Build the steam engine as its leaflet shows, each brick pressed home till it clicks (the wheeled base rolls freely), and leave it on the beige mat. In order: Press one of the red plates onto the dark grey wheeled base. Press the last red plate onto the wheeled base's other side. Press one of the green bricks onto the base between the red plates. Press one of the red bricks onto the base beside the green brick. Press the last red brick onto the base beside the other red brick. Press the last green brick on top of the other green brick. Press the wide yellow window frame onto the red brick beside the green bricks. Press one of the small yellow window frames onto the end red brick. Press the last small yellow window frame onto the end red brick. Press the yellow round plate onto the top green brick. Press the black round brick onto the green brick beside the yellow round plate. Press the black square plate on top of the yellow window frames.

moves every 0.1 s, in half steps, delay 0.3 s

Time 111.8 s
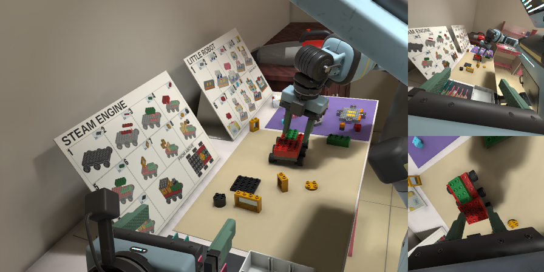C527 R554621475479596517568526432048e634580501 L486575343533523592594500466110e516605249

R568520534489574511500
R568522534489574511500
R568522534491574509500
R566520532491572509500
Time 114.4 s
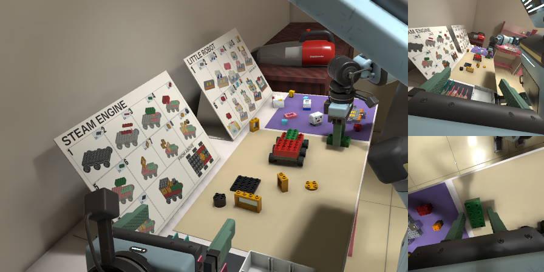C527 R587639492500600500451500413037e664576494 L486575343533523592594500466110e516605249

R498490500502498502500
R496480500506494504500
R486474499517482509500
R476472498527468512500
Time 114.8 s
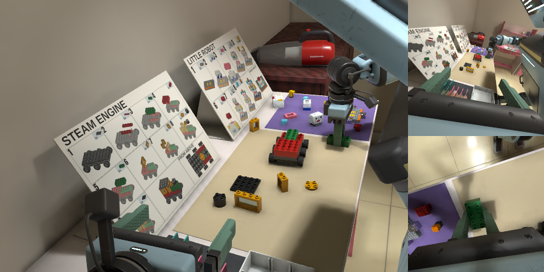C527 R587639492500600500451500413030e664576493 L486575343533523592594500466110e516605249

R466470498533452512500
R456470497533442510500
R452470495524438504500
R452470495516438497500e465504514
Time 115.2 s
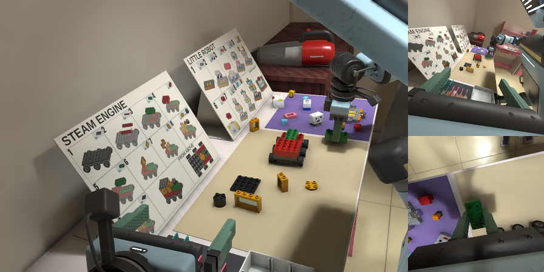C527 R583633491492599514467510406030e664575493 L486575343533523592594500466110e516605249

R452470495511438491500e457504517
R452472495511436489500e457504517
R452476495509436489500e455502515
R452478497509438489500e455504513
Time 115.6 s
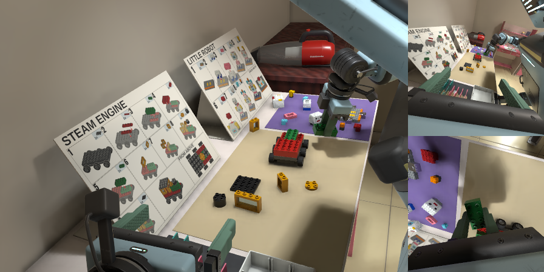C527 R573626490481595524511526404030e657576496 L486575343533523592594500466110e516605249

R452484497509438487500e453506513
R454490495507438486500
R456494495497440480500
R458498495486444473500
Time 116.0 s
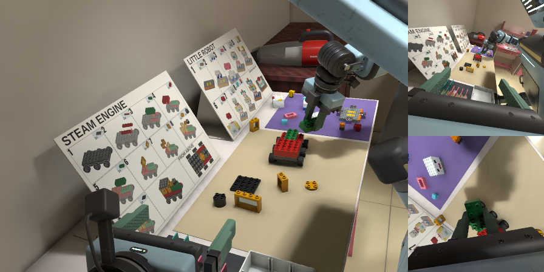C527 R563621489479595523555531422030e647577499 L486575343533523592594500466110e516605249

R466502496480454471500
R476506498480466475500
R488508499485480483500
R496508498494492492500
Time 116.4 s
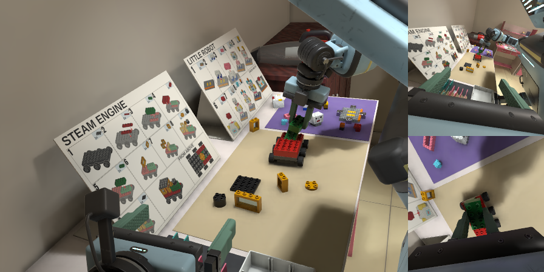C527 R553620488488599511587516453030e632579501 L486575343533523592594500466110e516605249

R498508498498498498500
R500506500
R500504500
hold
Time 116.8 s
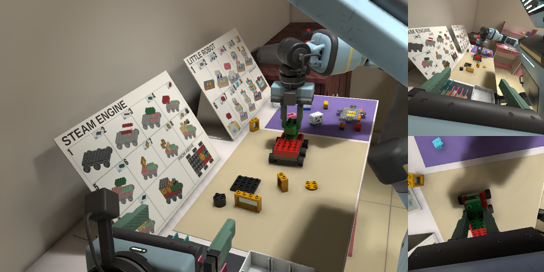C527 R551622488498600501593502463030e627580501 L486575343533523591594500466110e516605249

R500502500
hold
hold
hold
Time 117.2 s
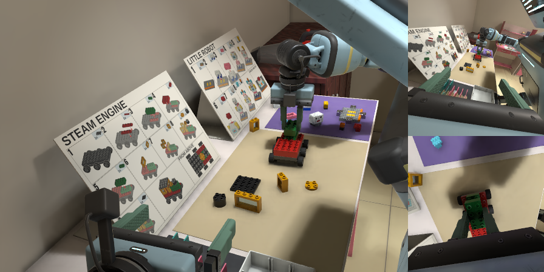C527 R551623488498600501593502463030e627580501 L486575343533523592594500466110e516605249

hold
R500506502502500498500
R500512506
R502512506
R502512506
R502516502
R500522500
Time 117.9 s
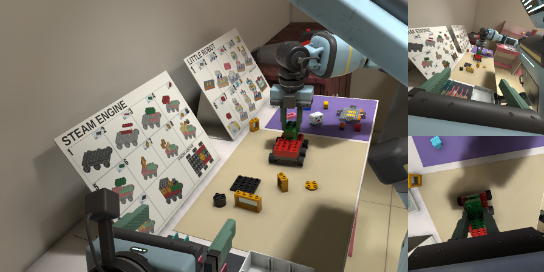C527 R551624489499600502593501463030e627580501 L486575343533523592594500466110e516605249

R500530500
R500538502
R500534502
hold
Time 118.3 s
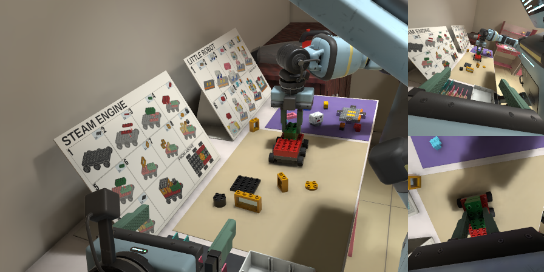C527 R551626489498600502593502463030e628581501 L486575343533523592594500466110e516605249

hold
hold
R500516502
R500502500498500498510
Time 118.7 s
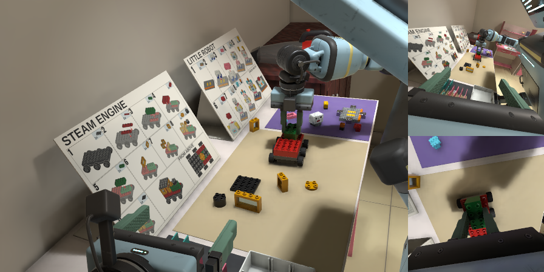C527 R551626489499600502593502463030e627581501 L487575343533523592594500466110e516605249

R500500500
R500500498500500500500
hold
R500494500
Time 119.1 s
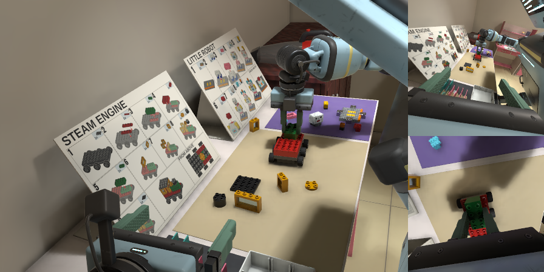C527 R551626489499600502593501463038e627581501 L486575343533523592594500466110e516605249

R500478502
R498462498500500502531
R491458487504500508500
R482462473511502515500
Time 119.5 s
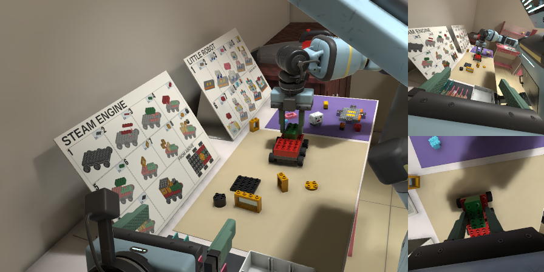C527 R551625489499600502593502463040e627581501 L486575343533523592594500466110e516605249

R469472450516504525500e496488500
R455484429518506531500e480494499
R444494413512506529500e456504497
R440502406505504522500e434512494
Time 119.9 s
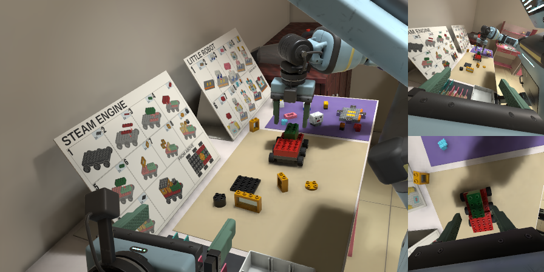C527 R549617485491599508592512463071e627578501 L486575343533523592594500466110e516605249

R438508402497504514500e417514487
R440514402491506509500e406516478
R440518402488506505500e408516474
R440520402488504505500
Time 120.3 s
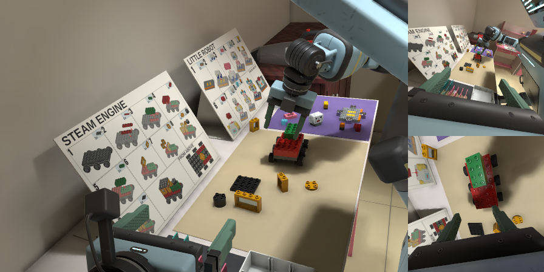C527 R537616466472595515586532461071e613580499 L486575343533523591594500466110e516605249

R440520402488504505500
R442520405488504503500
R449518415490504503500
R458518431492504502500
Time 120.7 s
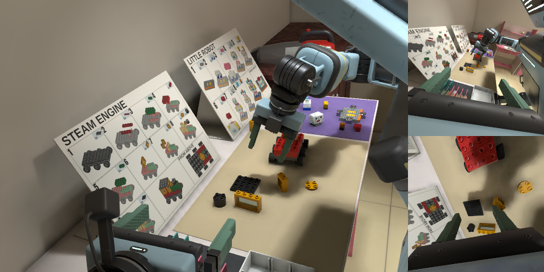C527 R524619444469595508583531455071e593584492 L486575343533523591594500466110e516605249

R471514452496502502500
R482508473498502504500
R493504488
R498504496
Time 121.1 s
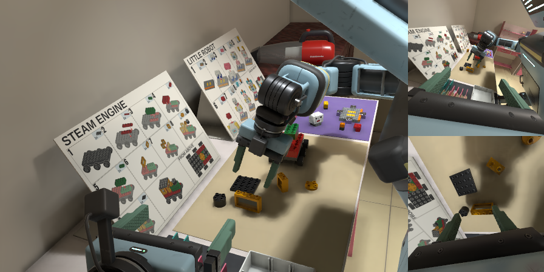C527 R514623427468595502582529450071e580587484 L486575343533523591594500466110e516605249

hold
hold
R500500502
hold
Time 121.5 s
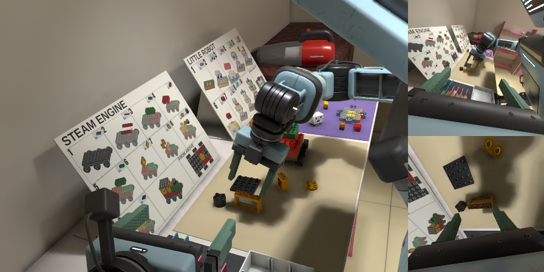C527 R512624425466594502581530449071e579588483 L486575343533523592594500466110e516605249

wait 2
R502506500499500478500
R502512500497500458500
R500524498495498454500
R502536500496500460500
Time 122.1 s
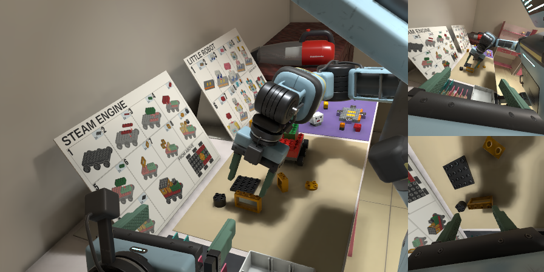C527 R513625425472596502582525449071e578588482 L486575343533523592594500466110e516605249

R504546500498500474500
R502546500
R502538500
R500524502500500502460
